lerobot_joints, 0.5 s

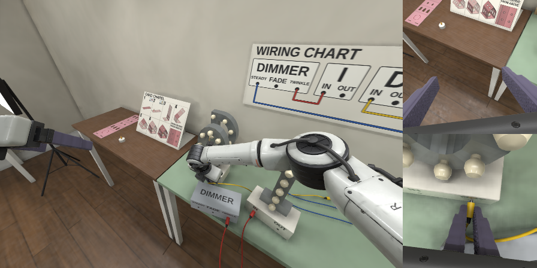R joints 87 -4 -119 61 -103 68 105, 586 -28 35, 34 -22 -92, -53 -85 0, 12. L joints 22 79 11 134 -106 93 45, 440 380 350, 67 6 -74, 9 -100 0, 111. Torso joints 400. Base. Head 2 34. Camera 157 3 588, 83 3 -56, 3 -100 0
{"right_j1.pos": 87.4, "right_j2.pos": -3.8, "right_j3.pos": -119.2, "right_j4.pos": 60.9, "right_j5.pos": -102.9, "right_j6.pos": 67.9, "right_j7.pos": 105.4, "right_grip.pos": 9, "left_j1.pos": 22.3, "left_j2.pos": 79.3, "left_j3.pos": 10.9, "left_j4.pos": 133.8, "left_j5.pos": -106.2, "left_j6.pos": 92.6, "left_j7.pos": 44.6, "left_grip.pos": 87, "t1.pos": 400.3, "forward.pos": 0.0, "left.pos": 0.0, "turn_left.pos": 0.0, "pan.pos": 2.0, "tilt.pos": 34.1}

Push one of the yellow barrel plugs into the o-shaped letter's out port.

{"right_j1.pos": 87.1, "right_j2.pos": -3.0, "right_j3.pos": -119.2, "right_j4.pos": 59.3, "right_j5.pos": -103.1, "right_j6.pos": 66.7, "right_j7.pos": 103.0, "right_grip.pos": 0, "left_j1.pos": 23.2, "left_j2.pos": 80.1, "left_j3.pos": 9.4, "left_j4.pos": 133.6, "left_j5.pos": -106.0, "left_j6.pos": 91.8, "left_j7.pos": 44.9, "left_grip.pos": 87, "t1.pos": 400.2, "forward.pos": 0.1, "left.pos": -0.1, "turn_left.pos": 0.0, "pan.pos": 1.9, "tilt.pos": 34.1}
